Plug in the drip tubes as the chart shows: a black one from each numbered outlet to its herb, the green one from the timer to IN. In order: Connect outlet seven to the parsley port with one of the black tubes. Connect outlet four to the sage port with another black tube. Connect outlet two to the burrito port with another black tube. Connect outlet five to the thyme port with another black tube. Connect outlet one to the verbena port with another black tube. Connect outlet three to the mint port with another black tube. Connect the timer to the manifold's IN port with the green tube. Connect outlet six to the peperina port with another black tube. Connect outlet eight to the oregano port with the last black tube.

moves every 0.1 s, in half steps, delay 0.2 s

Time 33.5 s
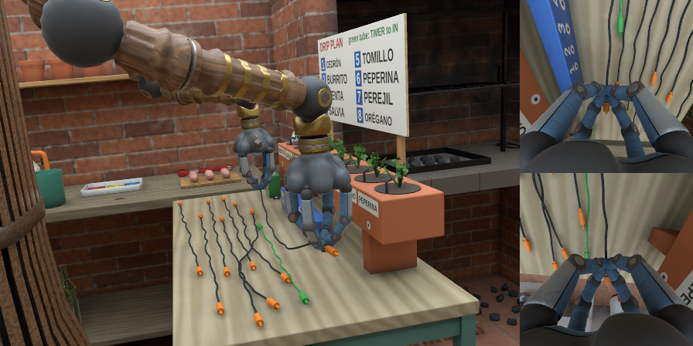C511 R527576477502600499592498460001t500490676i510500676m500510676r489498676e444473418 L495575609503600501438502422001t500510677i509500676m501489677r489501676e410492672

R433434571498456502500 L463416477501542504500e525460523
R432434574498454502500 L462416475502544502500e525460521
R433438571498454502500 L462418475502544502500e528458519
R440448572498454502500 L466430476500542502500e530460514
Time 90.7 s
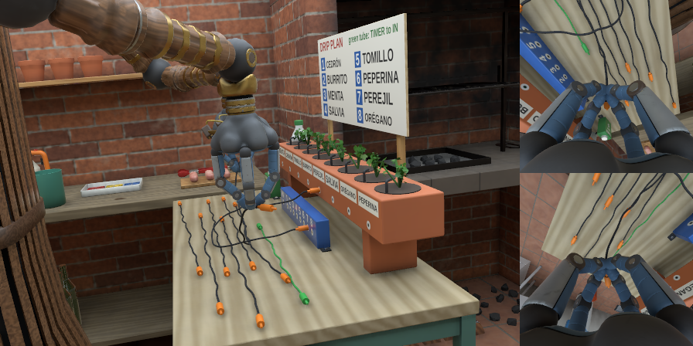C511 R495555486502600499599498512001t500489675i509499675m501510676r490499675e435460404 L482559596501600502408502460001t500511677i511501676m502490676r490501676e415485676

R487440564500464500500 L488458453500546500500r533499473e549468488
R487460564500462500500 L492478453500546502500e545472482
R485470564500462500500 L495488456500546500500e544474478
R485476564500464500500t500498503i501501503m499505503r494501503 L495492456500546500500
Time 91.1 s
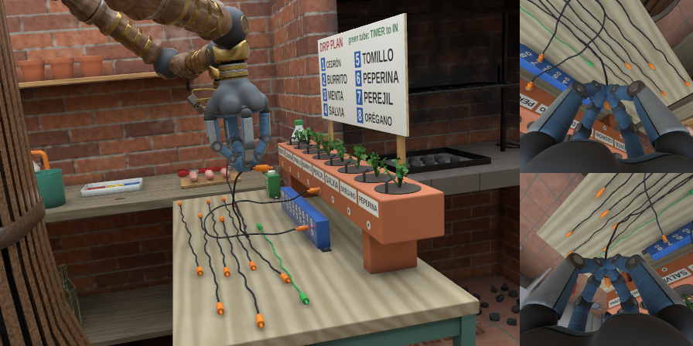C511 R493541500503600499592498539001t500489675i509499675m501510676r490499675e446452408 L480549586502600503400502495001t500511677i510501676m502490676r490501676e425478674

R485476563500464498500 L495490458500544498500
R488478562500464498500t500500503i500501503 L495494458500544498500
R496486558500466498500t500503501i496500501 L500504463500542498500
R509502553500470498500t500505500i494500500 L508522470500536500500
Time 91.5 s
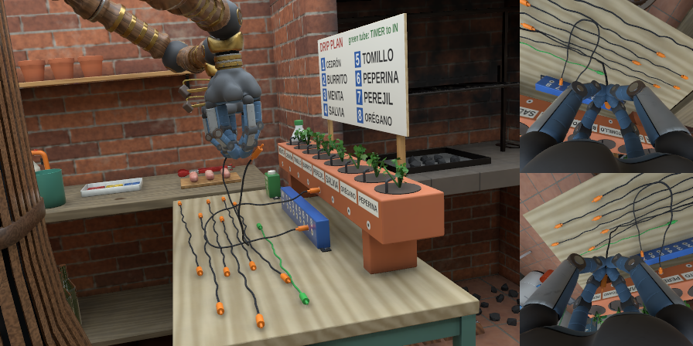C511 R491536513504600499578497563008t500487679i512500679m500514679r485500678e457449416 L479548576504600502404503529001t500511677i510501676m502490676r490501676e434473669

R520518537500482500500t500506499i492500501r499500501 L513532485500522500500e518494480
R513514516t500505498i490499498m500495498r503500499 L509520496
R501504504t500506497i491499494m500494498r505500498
Ri491498493m501493498 Lt500477484i468499475m498533475r532499475
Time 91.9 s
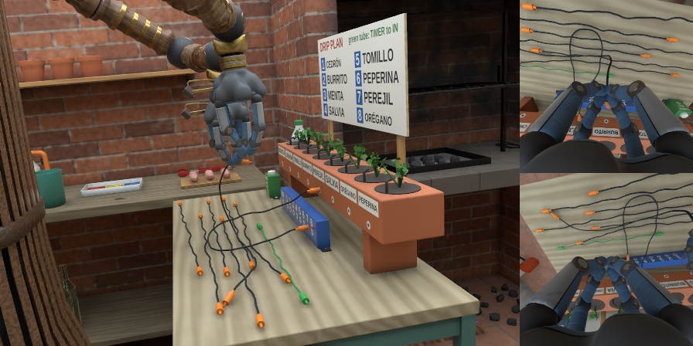C511 R494538521504600499568498574006t500489680i509502683m499515679r485500679e463449423 L482553572504600502411503546001t500511677i510501676m502490676r490501676e438471665

Rr504500498 Lt500482489i475499482m498526482r525499482
Ri492499494 Lt500488493i482499489m498518489r517499489
R500498502t500504497 Lt500491494i486499491m498515491r514499491
Ri492499495m501496497 L500500502t500490494
